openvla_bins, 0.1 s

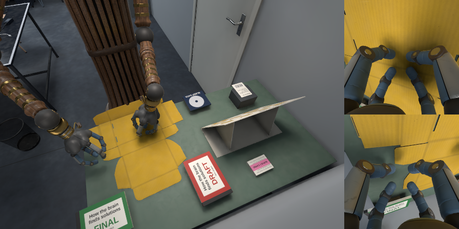R -364 203 834, 45 65 61, 81 -3 -58, 44, tips 0 -31 179, 32 0 179, 0 32 179, -32 0 179. L -167 86 957, -31 67 67, 32 -59 74, 39, tips 0 26 176, 32 0 179, 0 -32 179, -28 -1 177. Base. Camera 849, -2 -58 -81

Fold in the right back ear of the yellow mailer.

129 131 134 128 128 128 57 128 128 128 128 128 128 128 128 128 128 128 128 128 128 128 128 128 128 70 128 129 128 128 128 128 128 128 128 127 128 128 128 128 128
